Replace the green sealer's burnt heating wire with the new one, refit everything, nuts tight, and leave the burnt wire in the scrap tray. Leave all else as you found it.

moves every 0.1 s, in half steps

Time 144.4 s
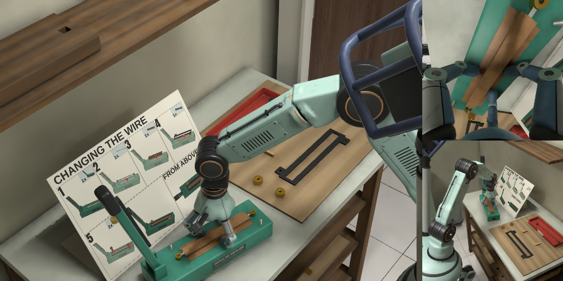C541 R491784487499600499443501582048t500467633i527515632m472516632e564675481

Ri496498499
Rt500500501i502501501m499501501
hold
Rt500499501
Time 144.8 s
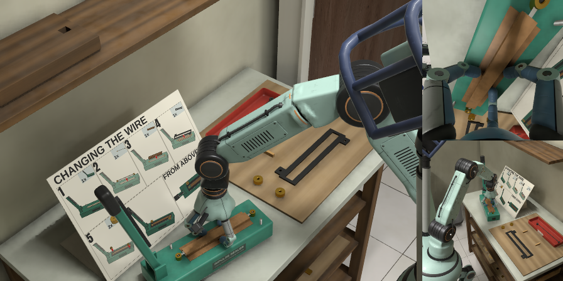C541 R491785487499600499443501582044t500469632i525515632m475515631e564675481

R500498500
R500492500m498501502
R500482500m499500501
R500468500
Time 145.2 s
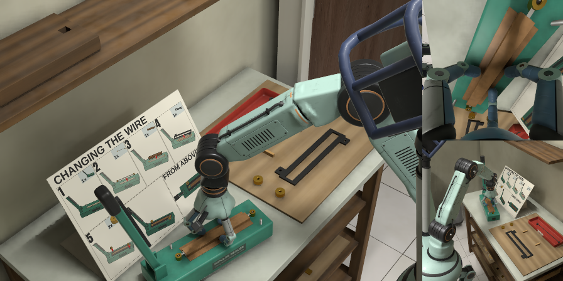C541 R491783487499600499443501582046t500469633i526515632m473516633e565675481

R500468500
R500478500
R500490500
hold
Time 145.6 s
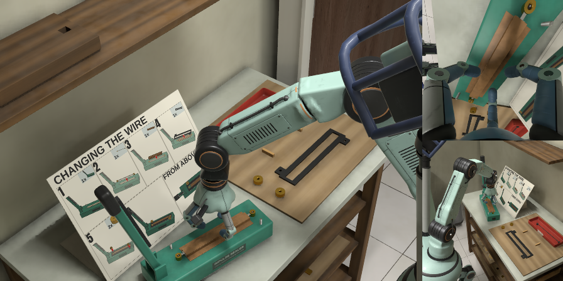C541 R491778487499600499443501582046t500469633i527515632m473516633e567673480

R500498500
hold
hold
hold
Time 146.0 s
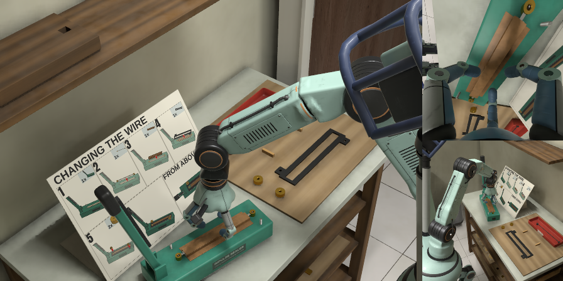C541 R491777487499600499443501582046t500469633i527515632m473516633e567673480

R507494507t500509500i496498501m505497500
R518490520500498500500
R536490541500496500500t500506500i496497500m505497500
R551492560500494500500t500502500i495497500m505497500
